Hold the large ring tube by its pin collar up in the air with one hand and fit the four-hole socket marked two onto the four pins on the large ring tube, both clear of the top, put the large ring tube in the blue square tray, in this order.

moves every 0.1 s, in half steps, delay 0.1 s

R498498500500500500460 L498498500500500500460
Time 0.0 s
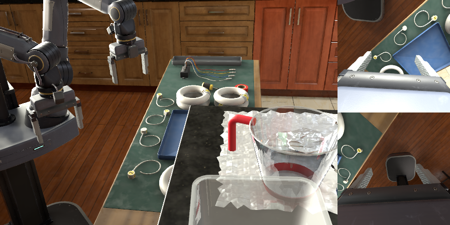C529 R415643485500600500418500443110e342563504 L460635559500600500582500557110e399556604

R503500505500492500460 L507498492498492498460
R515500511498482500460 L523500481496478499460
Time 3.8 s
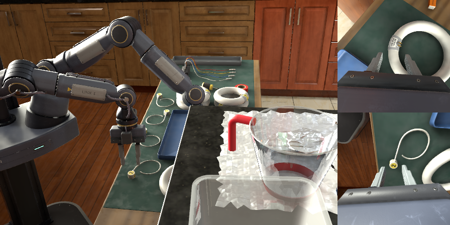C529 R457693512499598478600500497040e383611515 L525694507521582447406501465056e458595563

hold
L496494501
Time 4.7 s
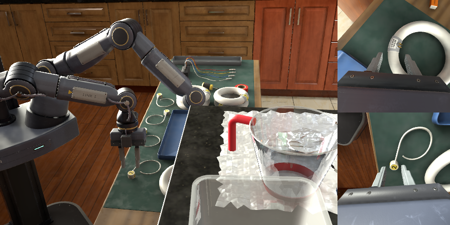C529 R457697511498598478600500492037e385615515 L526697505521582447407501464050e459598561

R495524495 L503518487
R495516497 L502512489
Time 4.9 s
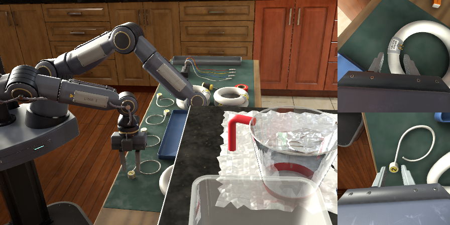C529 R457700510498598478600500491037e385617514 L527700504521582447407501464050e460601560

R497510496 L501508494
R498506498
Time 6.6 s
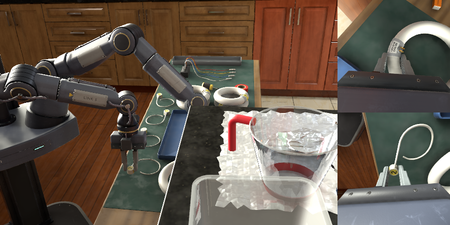C529 R457693510498597478599500490024e383611514 L526697503522582447407501463033e458596561

R500398508505526487500 L468450523494492501500
R502410510508538482500 L465456528492492500500
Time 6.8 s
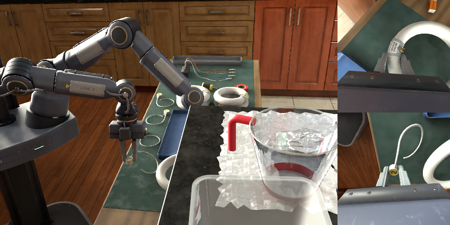C529 R457682510499598479599497484024e381604514 L524691506523581446408501461033e456591564

R502422512512544479500 L463464528492492500500
R505432513514546479500 L463470530492492502500
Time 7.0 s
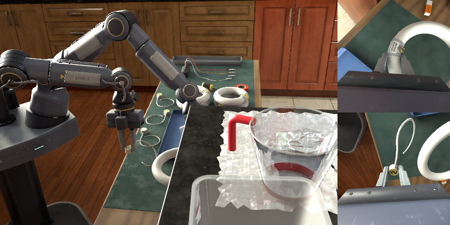C529 R458673511503598482595491470024e378599513 L520688509526579445409500458033e454586569

R505440513514546479500 L463474528494492501500
R505448515516546480500 L463476530494494499500
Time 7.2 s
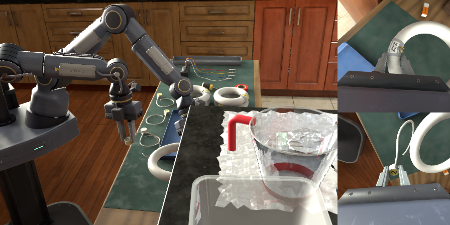C529 R459667513508599486588486454024e376594512 L517685511527578443410499456033e452583573

R506450517516546480500 L463478530492494500500
R506454519519544482500 L465480530492494502500e486484552
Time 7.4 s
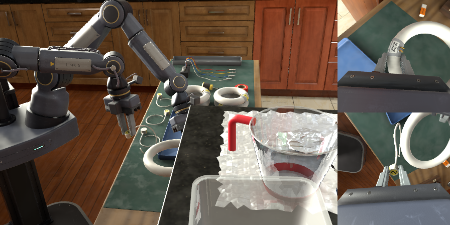C529 R460662514513599490578483439024e374591512 L513683514529577442411498453033e450580578

R506456519519544484500 L465480528492492502500
R506460519521546485500 L463480528492492502500
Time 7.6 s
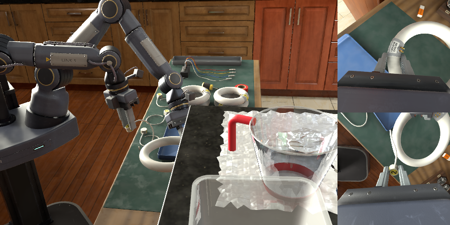C529 R461657516518598494566483427024e372588511 L510681517530575441413496451033e448578584

R506462521521546485500 L463482528492494500500
R509466523523546485500 L463484530494494499500
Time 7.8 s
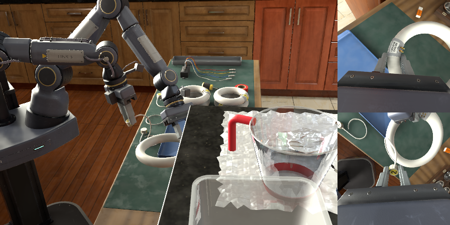C529 R461653518522597498552486416024e370585511 L506679520532574440414495449033e446577589

R509468525524546487500 L463484530494494499500
R511470522526544488500 L465484528492494502500
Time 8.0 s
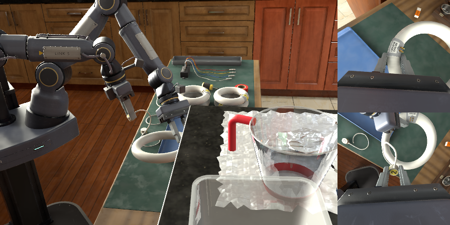C529 R463650521527596502537491407024e368583511 L503678523533572439415494447033e444576594

R511474524526542488500 L465484530492492502500
R511476524529544490500 L465484530492492502500
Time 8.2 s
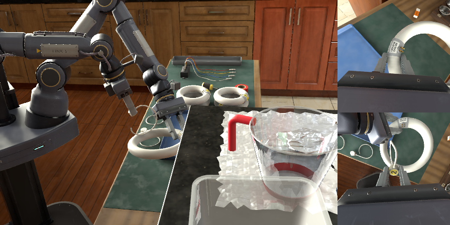C529 R464647523532595506521499402024e367582511 L500676526534571438417493445033e441575598

R510478527529542490500 L465484528492494500500
R512484526529542492500 L465486528492494500500
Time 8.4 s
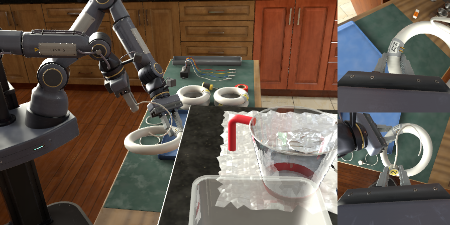C529 R466645525536593510506508401024e366581511 L496675529536569438418491443033e439574603

R514486528529542492500 L467484527492494500500
R516490527531542493500 L469484527492494500500e472486522
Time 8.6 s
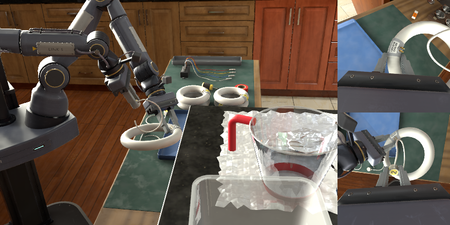C529 R467644528541590514491519402024e366580512 L493673532538567436420490441033e436572606

R516494527534540495500 L469482527492494502500e472484514
R518500525534540495500 L469482527492494502500e469480507
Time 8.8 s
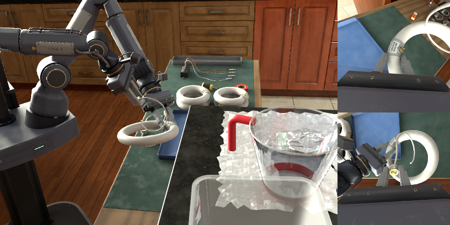C529 R469643531545588517477530407024e365580512 L490672535539566436421488440033e432571607

R519506525532538497500 L472480524492494500500
R521516522528532498500 L476480521494496499500
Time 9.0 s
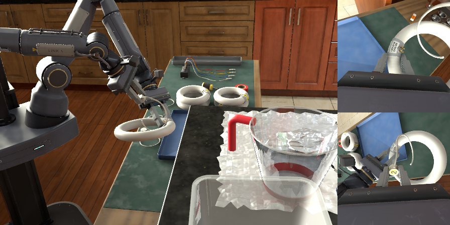C529 R471643534549585521465541416024e366580512 L487670538540564435422486439033e429568607

R523526520524524497500 L480478521494496501500
R521534514514514497500 L485480515
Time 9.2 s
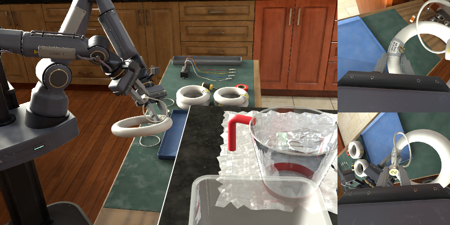C529 R474645536551582524456549424024e368582513 L485668540541563434423485438033e425566606

R520538506 L491484508
R515532503 L495490503
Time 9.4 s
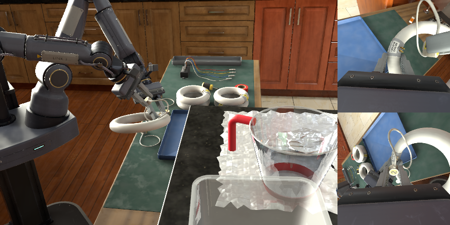C529 R476649537553581525454552428024e370585513 L484666541542562434424484437033e423564605

R510524500
R502510500
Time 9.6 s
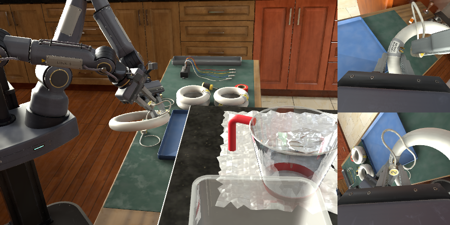C529 R478653537553581525454552428024e371587513 L484665542542562434424484437033e423564605

hold
R496498501
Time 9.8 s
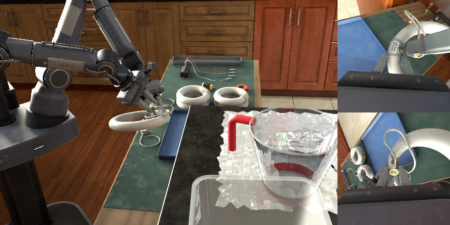C529 R479654537553581525454552428024e371587513 L484665542542562434424484437033e423564605

hold
hold
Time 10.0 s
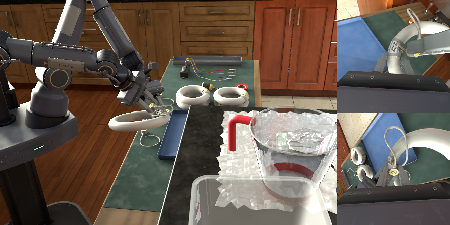C529 R479654537553581525454552428024e372587513 L484665542542562434424484437033e423564605

hold
R498486498507504503500 L496496501505504503500
